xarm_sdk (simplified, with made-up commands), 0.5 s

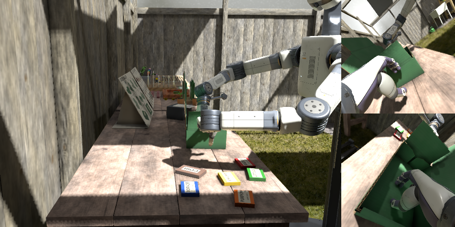R 561 -64 17, 1 0 -100, 10 100 0, 42, tips 16 19 124, 24 76 125, 6 76 125, -10 40 65, -21 39 58. L 579 159 71, -5 -53 -85, 8 84 -53, 53, tips 15 -12 124, 24 -81 125, 6 -80 125, -10 -40 66, -22 -39 60. Base. Camera 789 1378 428, -4 -98 -21, -100 4 0
right.set_servo_cartesian([561.1, -63.9, 17.0, 180.0, 0.3, 174.3])
right.set_gripper_position(376)
right.move_thumb(15.5, 18.6, 123.8)
right.move_index(24.1, 76.2, 124.9)
right.move_middle(6.3, 75.9, 124.8)
right.move_ring(-9.7, 40.0, 64.7)
right.move_little(-21.2, 39.5, 58.5)
left.set_servo_cartesian([579.1, 158.9, 70.6, -147.8, 0.2, 174.5])
left.set_gripper_position(471)
left.move_thumb(15.1, -12.5, 124.2)
left.move_index(23.8, -81.2, 125.4)
left.move_middle(6.0, -80.2, 125.5)
left.move_ring(-9.9, -40.3, 65.9)
left.move_little(-21.6, -39.1, 59.8)
base.move(0.0, 0.0, 0.0)

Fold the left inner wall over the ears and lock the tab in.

right.set_servo_cartesian([560.4, -66.9, 3.5, 180.1, 0.0, 174.3])
right.set_gripper_position(395)
right.move_thumb(15.3, 17.6, 123.8)
right.move_index(23.8, 76.2, 125.8)
right.move_middle(6.2, 77.0, 125.4)
right.move_ring(-9.7, 39.9, 64.8)
right.move_little(-21.0, 39.5, 58.5)
left.set_servo_cartesian([575.9, 105.2, 87.4, -137.1, 0.1, 174.7])
left.set_gripper_position(479)
left.move_thumb(15.4, -12.6, 124.2)
left.move_index(24.2, -82.1, 125.7)
left.move_middle(7.0, -82.3, 125.6)
left.move_ring(-9.9, -40.2, 65.8)
left.move_little(-21.4, -39.1, 60.0)
base.move(0.0, -0.1, 0.0)
